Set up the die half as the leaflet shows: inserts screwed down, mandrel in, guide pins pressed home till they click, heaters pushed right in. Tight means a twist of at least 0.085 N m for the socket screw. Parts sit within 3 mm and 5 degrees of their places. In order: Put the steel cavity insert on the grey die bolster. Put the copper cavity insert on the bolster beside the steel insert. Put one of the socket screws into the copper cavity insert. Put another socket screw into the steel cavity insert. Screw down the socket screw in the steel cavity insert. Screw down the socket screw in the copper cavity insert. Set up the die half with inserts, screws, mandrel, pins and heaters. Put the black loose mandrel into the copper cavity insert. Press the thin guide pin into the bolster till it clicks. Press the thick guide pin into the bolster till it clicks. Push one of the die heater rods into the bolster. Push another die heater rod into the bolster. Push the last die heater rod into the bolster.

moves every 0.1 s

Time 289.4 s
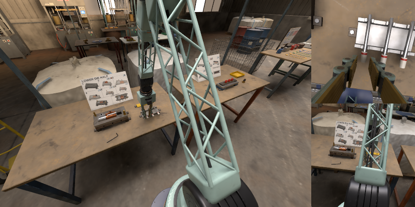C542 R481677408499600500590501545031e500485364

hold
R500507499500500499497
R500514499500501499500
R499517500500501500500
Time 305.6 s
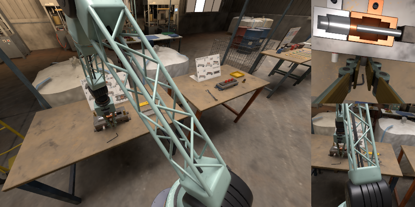C542 R413680385500600500590500543014e455493344

hold
R500500500500500500514
hold
hold
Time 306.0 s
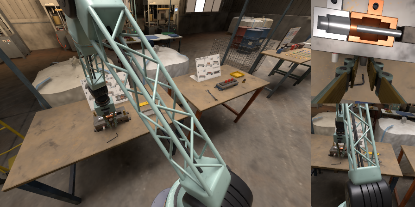C542 R413680385500600500590500543029e455493344

hold
hold
hold
R500488501
R502476502
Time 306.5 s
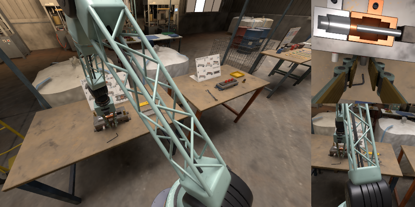C542 R413679385500600500590500543029e456492343

R512467505
R524469509500500500504
R537478514
R547489516
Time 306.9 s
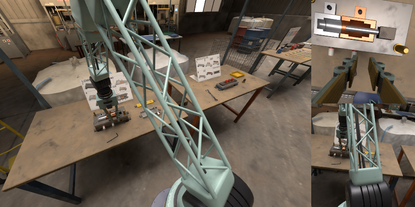C542 R422666389499600501590500543033e466483341

R552499519
R553499519
R552499519500499499500
R552500519
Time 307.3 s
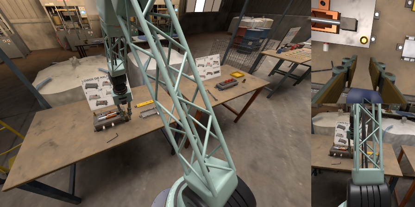C542 R444666397498600500590501544033e480480347

R552500519
R552499518500500498500
R552499518
R552500519
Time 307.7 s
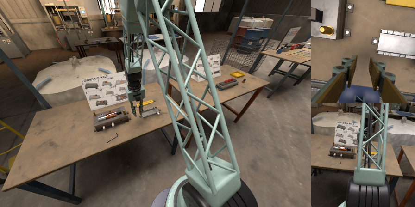C542 R465665404498600500590502544033e494478353

R553500519
R552500519
R552500519
R552500519
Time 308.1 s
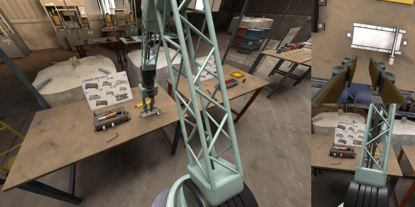C542 R487665413498600500590502544033e508477359

R549504517
R544509515
R530519511
R517526506
